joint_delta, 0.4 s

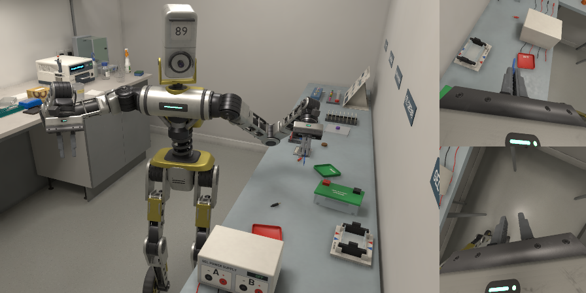R joints 71 56 -41 109 -99 100 18, 476 -254 314, 39 20 -90, 45 -89 0, 24. L joints -42 33 96 121 -84 96 -29, 190 532 269, 74 -6 -67, -8 -100 0, 3. Torso joints 468. Base. Camera 1444 384 833, -90 -13 -41, -16 99 3

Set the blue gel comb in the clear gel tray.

L500510490503470479536497 B500500500
